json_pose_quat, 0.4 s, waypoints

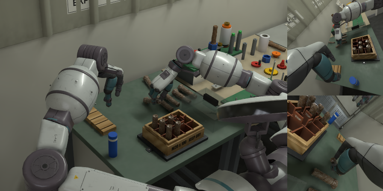R 852 -218 64, 24 1 -97, 3 100 2, 7, tips 21 37 153, 24 75 155, 9 54 80. L 758 96 253, 0 1 -100, -49 87 0, 34, tips 21 -20 153, 21 -95 155, 9 -54 93. Base. Camera -322 857 1126, 64 -54 -55, -63 -78 3
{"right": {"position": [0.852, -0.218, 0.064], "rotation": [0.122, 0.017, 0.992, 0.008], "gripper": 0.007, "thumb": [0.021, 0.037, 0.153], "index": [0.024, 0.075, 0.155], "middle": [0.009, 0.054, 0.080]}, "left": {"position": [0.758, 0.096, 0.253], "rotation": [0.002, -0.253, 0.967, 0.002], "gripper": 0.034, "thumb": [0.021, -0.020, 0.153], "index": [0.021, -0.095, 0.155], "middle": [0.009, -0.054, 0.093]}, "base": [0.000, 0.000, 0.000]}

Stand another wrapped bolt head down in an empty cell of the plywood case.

{"right": {"position": [0.852, -0.218, 0.149], "rotation": [0.106, 0.049, 0.993, 0.011], "gripper": 0.000, "thumb": [0.023, 0.056, 0.148], "index": [0.027, 0.056, 0.148], "middle": [0.009, 0.055, 0.079]}}
